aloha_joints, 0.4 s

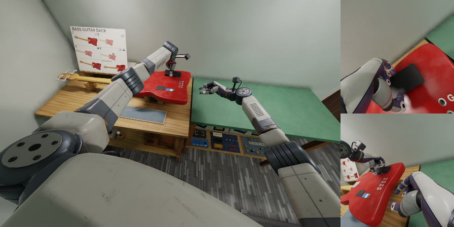R joints 59 8 -56 45 116 -45 -1, 680 93 969, -34 85 -41, 93 37 0, 10, tips 15 29 125, 16 65 125, 6 44 74, -10 40 66, -21 39 59. L joints 72 24 -56 37 42 -64 28, 783 341 950, -9 4 -100, -95 -29 7, 30, tips 15 -16 109, 16 -77 110, 7 -45 62, -10 -43 56, -22 -42 51. Torso joints 737. Base. Head 26 53. Camera 117 33 1440, 54 26 -80, 44 -90 0
[1.262, 0.411, -0.983, 0.648, 0.726, -1.114, 0.485, 0.31, 0.015, -0.016, 0.109, 0.016, -0.077, 0.110, 0.007, -0.045, 0.062, -0.010, -0.043, 0.056, -0.022, -0.042, 0.051, 1.021, 0.146, -0.981, 0.792, 2.020, -0.780, -0.015, 0.10, 0.015, 0.029, 0.125, 0.016, 0.065, 0.125, 0.006, 0.044, 0.074, -0.010, 0.040, 0.066, -0.021, 0.039, 0.059, 0.737, 0.000, 0.000, 0.000, 0.453, 0.925]

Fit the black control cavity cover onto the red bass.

[1.270, 0.397, -0.924, 0.564, 0.807, -1.098, 0.423, 0.16, 0.015, -0.018, 0.109, 0.016, -0.075, 0.110, 0.007, -0.045, 0.063, -0.010, -0.043, 0.056, -0.021, -0.041, 0.051, 1.021, 0.146, -0.981, 0.792, 2.020, -0.781, -0.015, 0.11, 0.015, 0.029, 0.125, 0.015, 0.064, 0.126, 0.006, 0.044, 0.074, -0.010, 0.040, 0.066, -0.021, 0.039, 0.059, 0.737, 0.000, 0.000, 0.000, 0.451, 0.925]
